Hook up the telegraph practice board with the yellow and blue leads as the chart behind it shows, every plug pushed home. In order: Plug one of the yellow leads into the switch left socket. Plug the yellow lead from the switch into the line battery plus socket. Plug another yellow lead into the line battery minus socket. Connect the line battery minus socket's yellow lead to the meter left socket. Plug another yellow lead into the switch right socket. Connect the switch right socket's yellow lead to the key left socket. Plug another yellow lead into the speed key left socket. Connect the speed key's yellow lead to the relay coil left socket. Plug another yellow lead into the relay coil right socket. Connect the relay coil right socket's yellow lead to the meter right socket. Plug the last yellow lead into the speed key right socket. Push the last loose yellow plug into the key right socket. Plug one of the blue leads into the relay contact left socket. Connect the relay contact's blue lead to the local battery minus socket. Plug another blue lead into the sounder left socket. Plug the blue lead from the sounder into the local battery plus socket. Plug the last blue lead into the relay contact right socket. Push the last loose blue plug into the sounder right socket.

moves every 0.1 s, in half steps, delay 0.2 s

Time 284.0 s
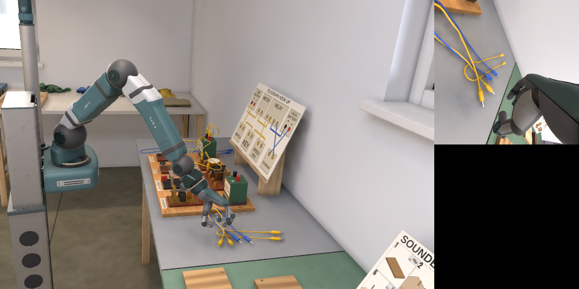C519 R514671528508589455599498514018t517523607i517569608m506543575e429557567

Rt500501500
Rt500504499i501494498m500500498
Rt500501500i500499500m501500500
Ri500501500
Rt501500501m500500501
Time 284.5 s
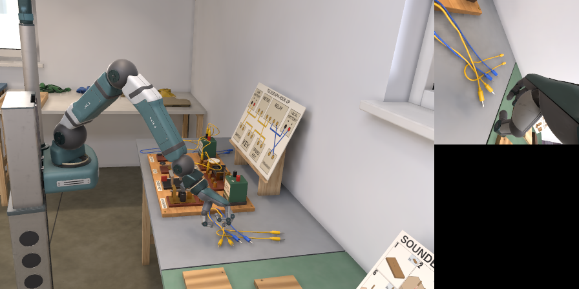C519 R514671528508589455599498514015t517525606i517567607m506543574e429557567

hold
Rt500501500
R500498500497498499500
R498498505495494498500
R499500510489490497500
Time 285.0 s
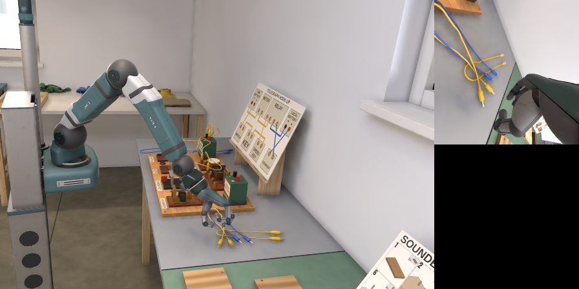C519 R514671528508589455599498514014t517526607i517568608m506543574e429557567

R498510513484484495500
R498520513482482496500
R499522510485486497500
R498518508490490499500
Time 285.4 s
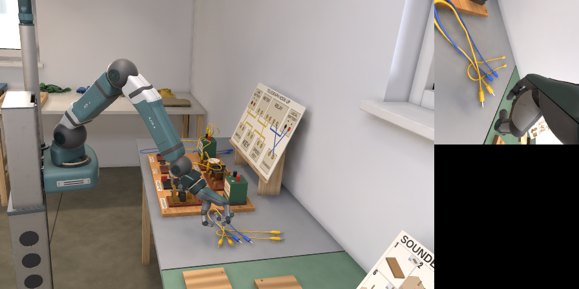C519 R514672529514584448598497521014t517526607i517568608m506543574e429557567

R498512505495494498500
R499508503497498499500
R500506500
R500504500
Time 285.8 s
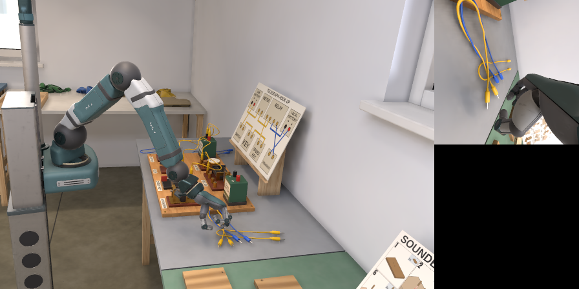C519 R514675531519579442596498529014t517526607i517568608m506543574e431559567

hold
hold
R500496500504504500500
R501492497512510500500
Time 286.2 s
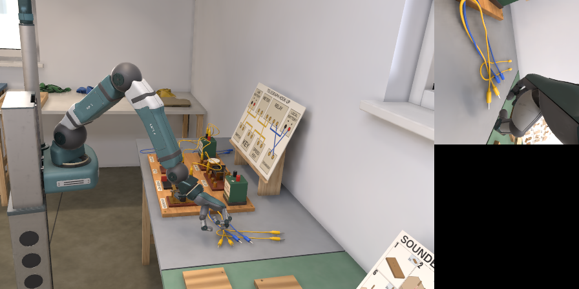C519 R514676531520579442596498529014t517526607i517568608m506543574e432559567

R503490496518516499500
R502492495524522498500
R502494495529526498500
R502496495531530499500
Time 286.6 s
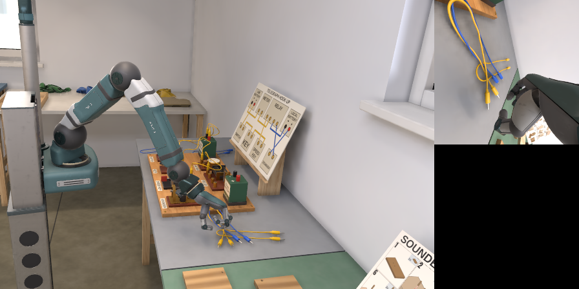C519 R514675531516584448597496523014t517526607i517568608m506543574e431559567

R503498494531530499500
R502500495531532499500
R502502495531532499500
R501504493530532500500
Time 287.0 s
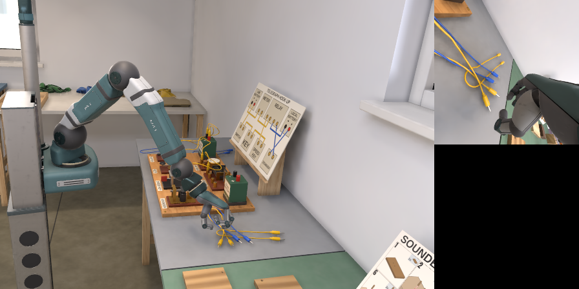C519 R514675530507594466600492500014t517526607i517568608m506543574e430558566

R501504493525528500500
R502504495521524500500
R501504497515518499500
R499504498509512500500
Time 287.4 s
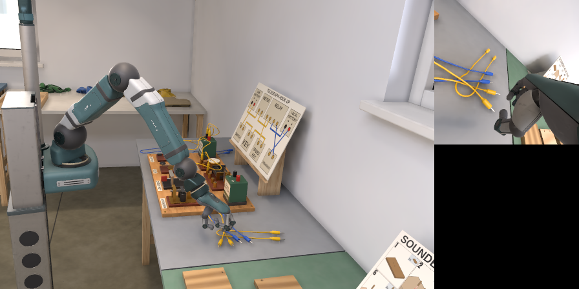C519 R514676529502599486597495474014t517526607i517568608m506543574e430559565

R499504498504506500500
R501504497503504501500
hold
R500502500
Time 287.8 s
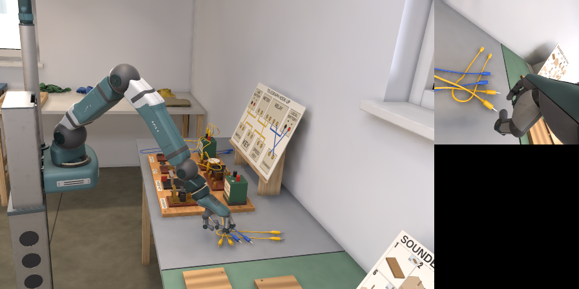C519 R514677529501600494593497464014t517526607i517568608m506543574e431560564

hold
hold
hold
R503516510505506497500t500502499i500498499
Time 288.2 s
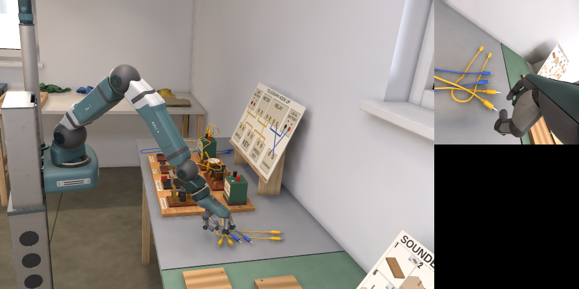C519 R514677529501600495593497464014t517526607i517568608m506543574e431560563

R506534519509510495500t501505498i501495498m500500498
R510548522509510495500t500502499i500498499m500501500
R509550520509510495500t501505499i501495499m500500498
R504540511t500498501i500502501m500500501
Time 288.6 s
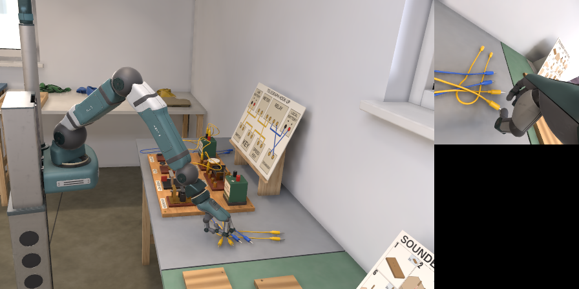C519 R515682532503600499591497459010t517529605i518565606m506543573e433562563

R500526504502502499500
R500516500
R500512500i499501501
hold
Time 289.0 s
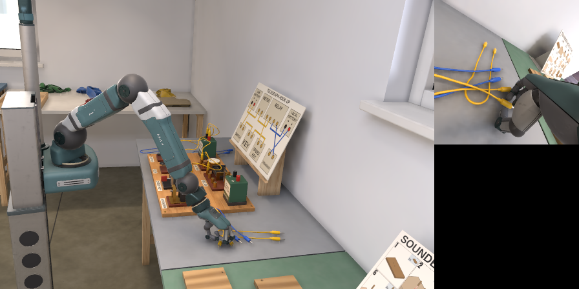C519 R516690534504600503590497456011t517528606i518566607m506543574e438567563

hold
hold
Rt500505500i500495500
hold
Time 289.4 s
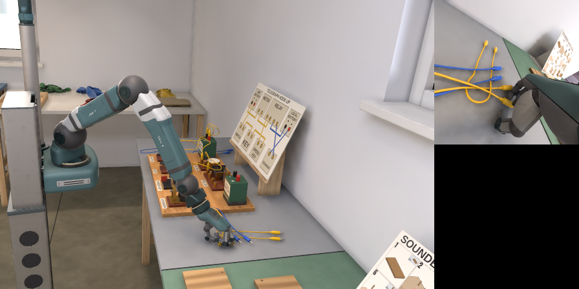C519 R516691534505600503590497456012t517528606i517566608m506543574e438568562

R500502500i500495500
Ri500497500
hold
hold
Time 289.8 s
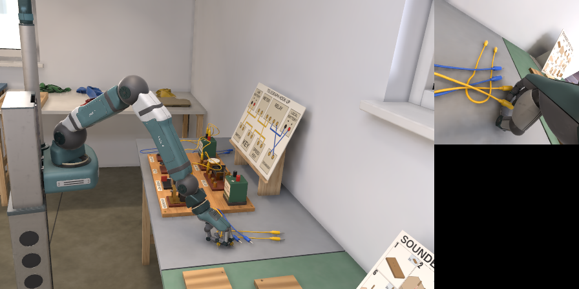C519 R516691534505600503590497456005t517532606i518562608m506543574e438569562

Rt501505497i502492496m500500499
Rt502512494i503486493m500500497
Ri502488494m500500497
Rt501508497i501491496m500500497
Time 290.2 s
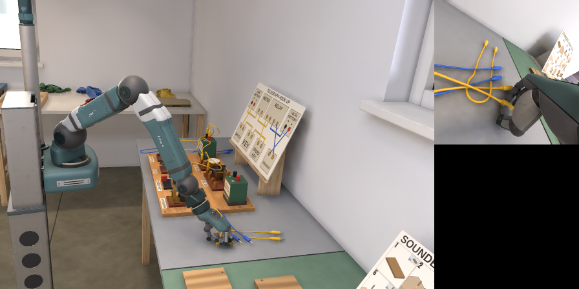C519 R516691534504600503590497456001t518535605i519558607m506543573e438569562

Rt500505498i500494497m500500497
Rt500503499i501496498m500500497
R500500500495494503500t500502499i500497499m500500497
R500500500485478506500t500501500i500498500m500500497
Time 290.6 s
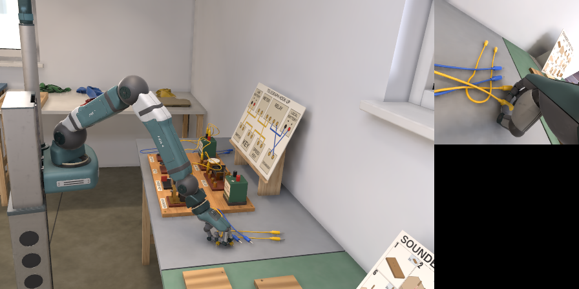C519 R516691534505600503590497456000t518535605i519557607m506543569e438569562

R501500502477468508500t499500500i500499500m500500497
R501500502475464509500m500501499
R501500502473464508500t499499500m500501501
R501502502472464504500t500499500i500499500m500500503
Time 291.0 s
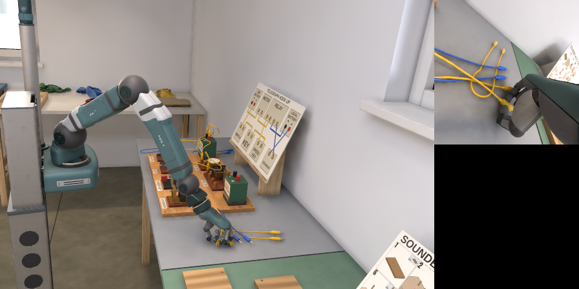C519 R516691534501600491596497472002t518534606i519558608m506544565e438568563

R501502502471466502500m500500503
R499502503471466502500m500500503
R498502501470468500500m500500503
R498502501469468497500
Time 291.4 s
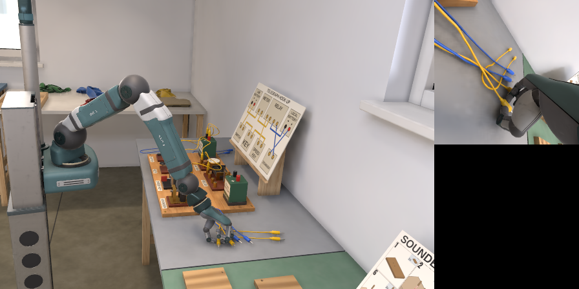C519 R517690533503595470600497500003t518533606i519558608m506544568e439568564

R498502501468470495500m500500502
R498504501467472493500
R500504500472478495500i499500500
R500504500485488497500m500500501
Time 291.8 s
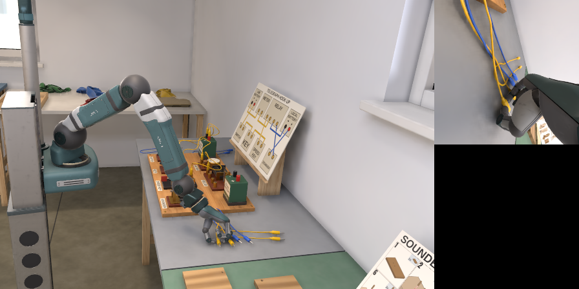C519 R517690533515585449597497524003t518533606i519558608m506544571e439568565

Rt500499500
hold
hold
R498500501i500500501
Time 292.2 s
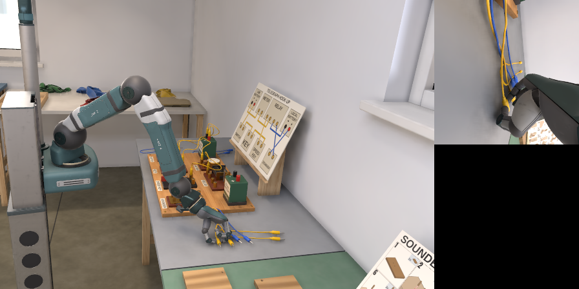C519 R517690533521579442595498532003t518533606i518558607m506544572e440569565

R499496503t500501500i500500501
Rt500499500i500502500
hold
hold
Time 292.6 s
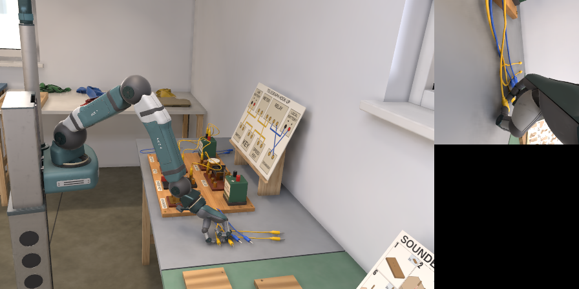C519 R517689533521579443595498532004t518533606i518558608m506544572e440569566

Rt500501500i500502499m500500501
Rt500502501i500498500m500500502
Rt500504501i500495501
Rt500505500i500496500
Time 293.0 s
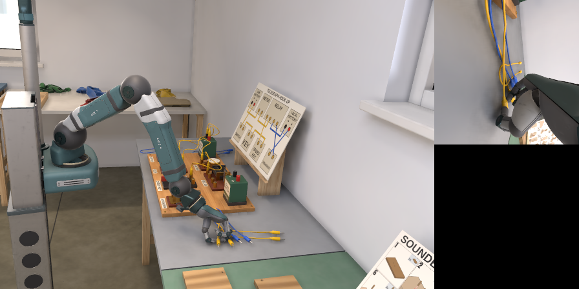C519 R517689533521579443595498531005t518532606i518560607m506544573e440569566

Rt500501499i500499499
Rt500506496i501495496m500500498
Rt501512493i502489493m500500497
Rt502515492i503487492m500500497
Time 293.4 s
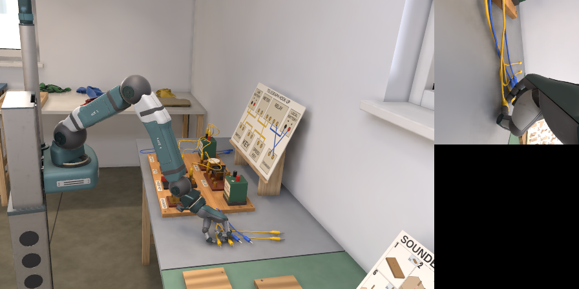C519 R517689533521579443595498531002t518534606i518558608m507544574e440569566

Rt502514492m500500497
Rt502516491i503486492m500500497
Rm500500497
Rm500500497
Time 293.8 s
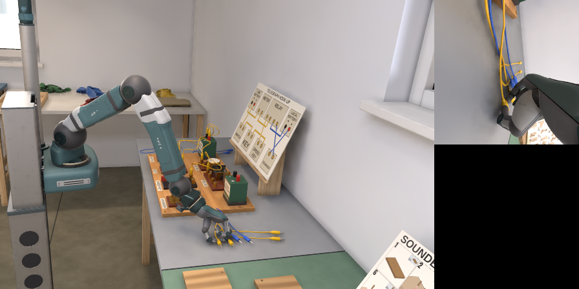C519 R517689533521579443595498531001t518534606i518557607m507544569e440569566

Rt502517490i503485491m500500497
R498498501t503519488i504483489m500500497
R498494501m500500497
R500484500t503520488m500501498
R500476500m500501498
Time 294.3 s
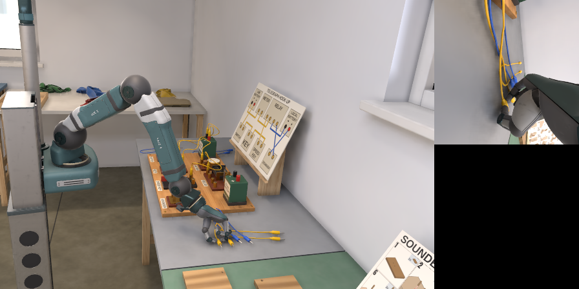C519 R517689533521579443595498531001t518535607i519557608m507544565e440568566

R500470500
R500464500
R500464500
R500470500
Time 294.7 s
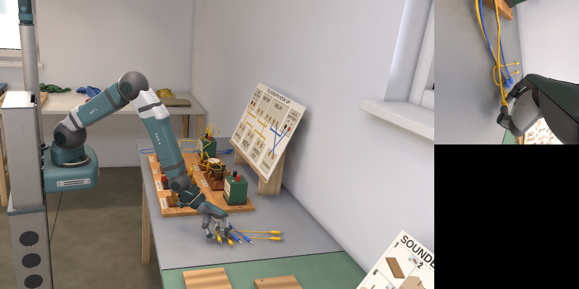C519 R517684533521579443595498531002t518535607i518557608m507545563e437565567

R500482500
hold
hold
R499496503497498499500
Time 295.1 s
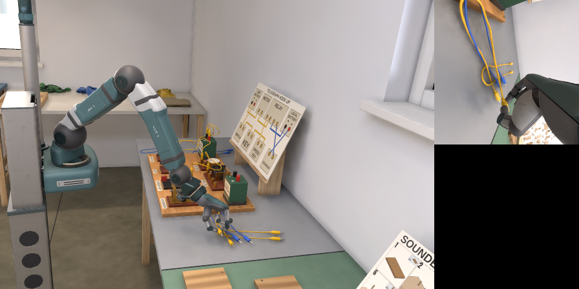C519 R517678533521579443595498531002t518535607i518557608m507545563e434561568

R498488505494494497500
R499482510490492494500t502518489i503484491
R498476513486490492500t502517489i503485491
R499470514482488492500
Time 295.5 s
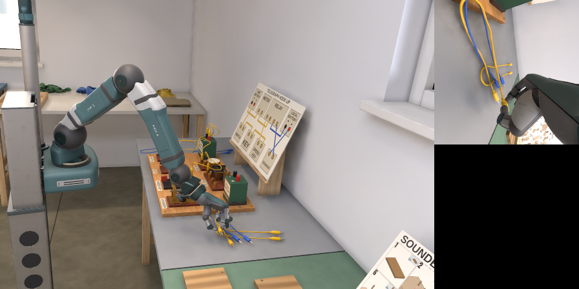C519 R517677534523578441594497533002t518535607i518557608m507545563e433560568

R498466517479486491500t502516490i502486491
R496458523478484489500
R496448527474484487500
R496438530469482485500
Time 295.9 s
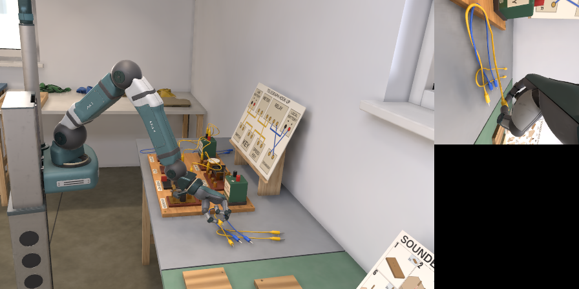C519 R517670537533568434591496542001t518535607i519557608m507545563e431557571

R497430531466482484500
R497420536466482484500
R497410536468484483500
R498402533471486484500
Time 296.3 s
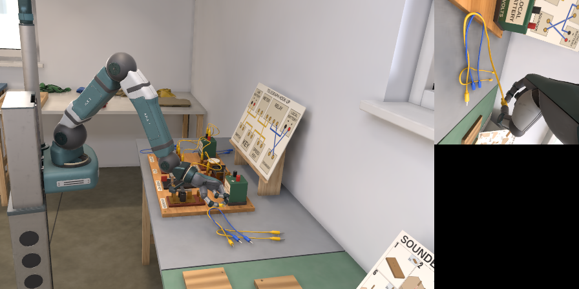C519 R517656543549548427584497555001t518535607i520557608m507545563e425552575

R498396530474488485500
R498392530477490487500
R498388530481490490500
R499382528484492491500
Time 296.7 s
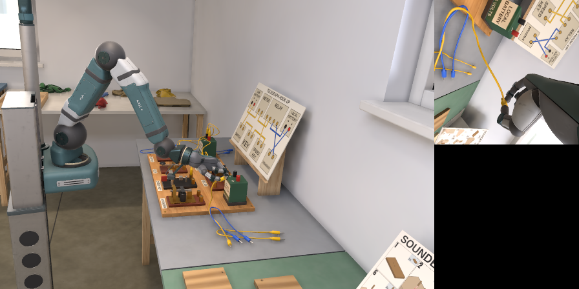C519 R517634550562524425577501564001t518535607i520557608m507545563e414544581

R500378525486494492500
R499374519493496495500
R496374514
R492374502504500503500
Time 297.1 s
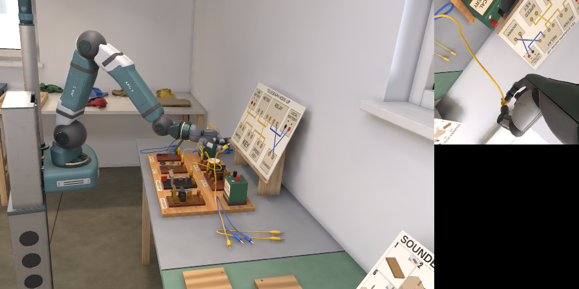C519 R516607556568510427573505568001t518535607i520557608m507545563e396537585

R489378488510504506500
R487386475514508508500
R485394472515508508500
R485402472515510508500
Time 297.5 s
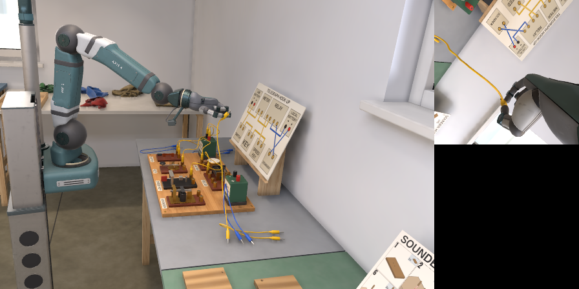C519 R515580557567513427573504568001t518535607i520557608m507545563e379534589

R485410469515510508500t503515491
R486422466516512509500
R484432463516512509500
R483444461518514508500
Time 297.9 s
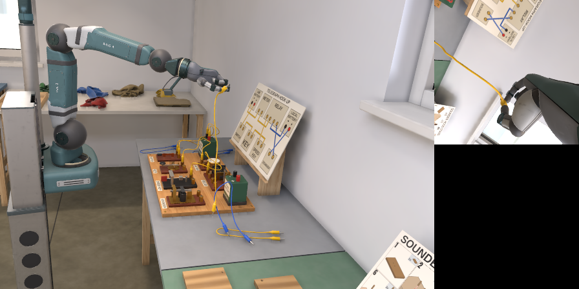C519 R511559551561525425577501564001t518535607i520557608m507545563e372534590

R483456457518514508500
R486468462515514508500
R489476467513512507500
R489482476509508504500
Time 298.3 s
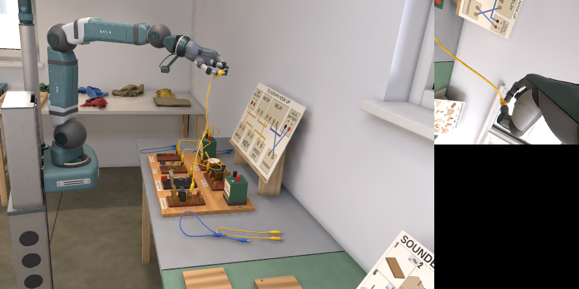C519 R507546542552540424583498556001t518535607i520557608m507545563e373534590

R493488483505506502500
R497492490503504501500
R499496494
hold
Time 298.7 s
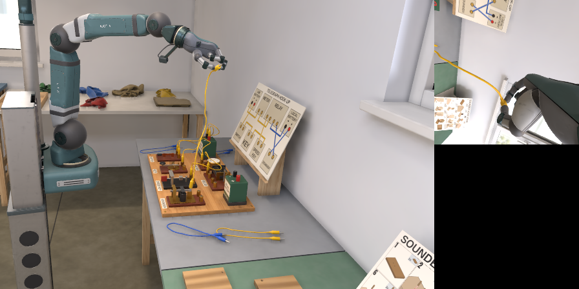C519 R505542537545547424587497550001t518535607i520557608m507545563e376534589

R499498498
hold
hold
hold
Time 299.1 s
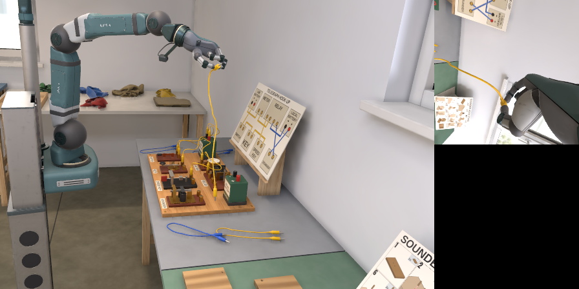C519 R505542536544548424587497549001t518535607i520557608m507545563e376534589

hold
R500500500501500502500
hold
hold
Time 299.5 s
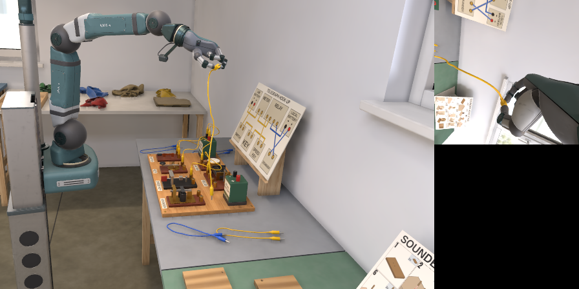C519 R505542536544548424587497549001t518535607i520557608m507545563e376534589

Rt504515491
hold
hold
hold
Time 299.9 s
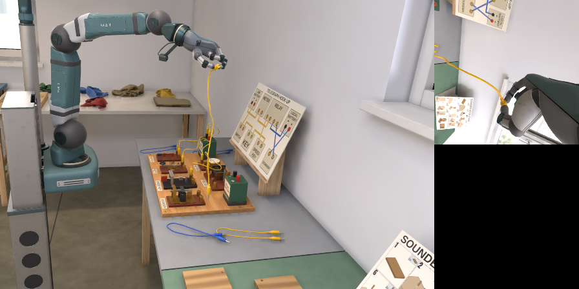C519 R505542536544548424587498549001t518535607i520557608m507545563e376534589

Rt499510495i501491496
Rt497500502i499500503m500499512
Rt497501502
Rt499503501
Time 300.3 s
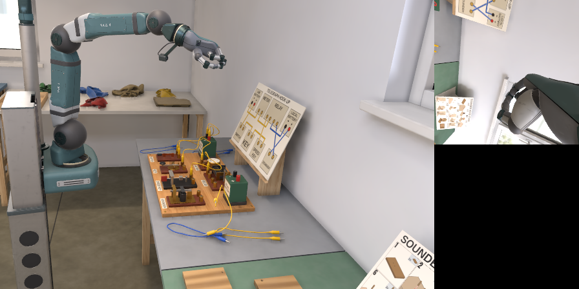C519 R505542536544548424587498549000t520541604i520551605m507545563e376534589

Rt500505497i501495497m499500501
Rt501506496i501493496m500500497
Rt500501499i500497499
Rm500500497
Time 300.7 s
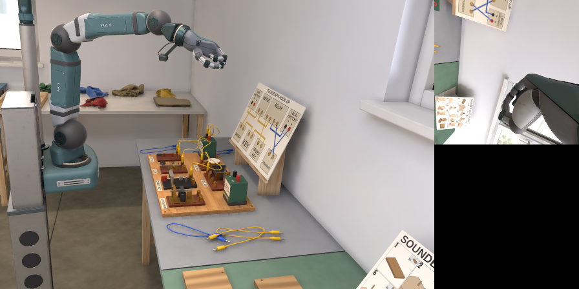C519 R505542536544548424587498549000t518541607i519552608m506544574e376534589

Rt500501499i500499499m500500497
Rm500500497
hold
R500506500504502498500t500501499i500500499
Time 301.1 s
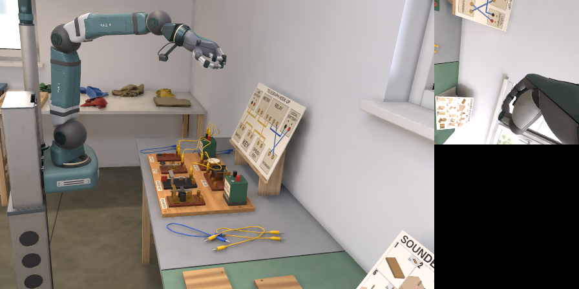C519 R505542536544548424587498549000t518540606i519551608m507544570e376534589

R501518497510504497500t500496500i500505500m500500502
R500532496517508498500t500490500i499512500m500501503
R502550495526512497500t500488502i498513501m499501504
R503566494533516498500m499500505
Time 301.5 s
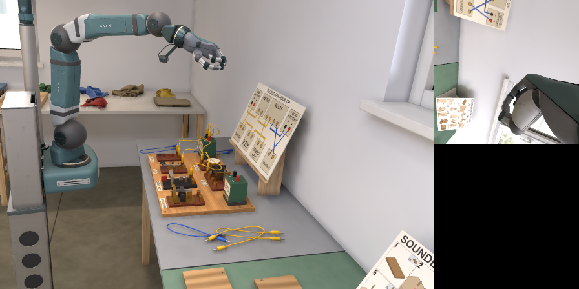C519 R505544536543550425588495548000t518539606i519553607m507544568e376534589

R503580494538520495500t500497500i499504500m500500502
R502590492538522495500m500500501
R501596493538522495500m500499501
R502598492537522496500m500499501
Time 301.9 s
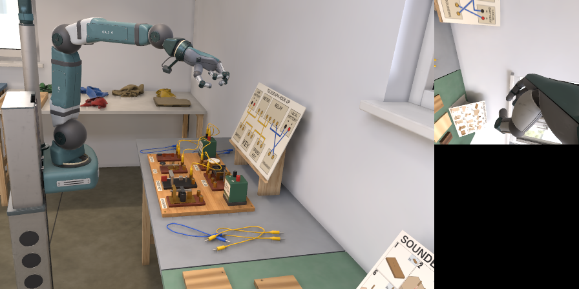C519 R505558535536566434592483534012t518528607i517566608m506544574e377534588

R501598490537522496500
R501598490534522495500
R502600492534522495500
R502600492534524495500
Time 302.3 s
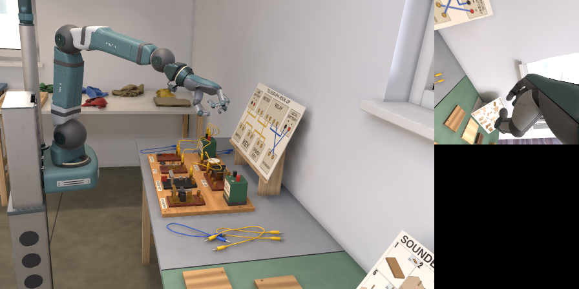C519 R505580534529582450596473512012t518528607i517566608m506543574e381534587

R501602490534524495500
R499602489531524494500
R500602491531524494500
R500602491531526494500
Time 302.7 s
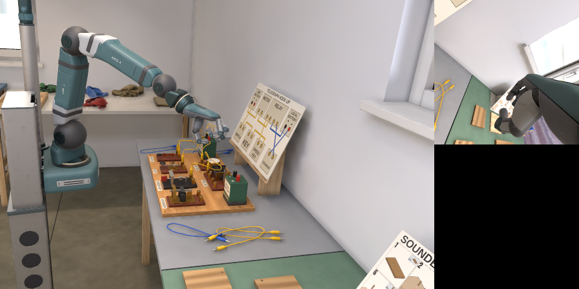C519 R505603533525591468594470487012t518528607i517566608m506543574e388535584

R501602490531526494500
R501604490531526494500
R499604489531526494500
R497604490529526495500
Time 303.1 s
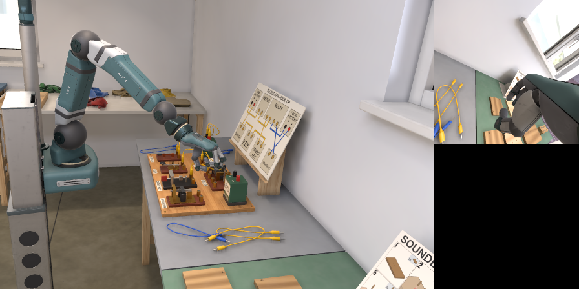C519 R505626532524596486588472462012t518528607i517566608m506543574e398538579

R500602491529528495500
R500602491531528494500
R499600489530530493500
R497592490528528494500
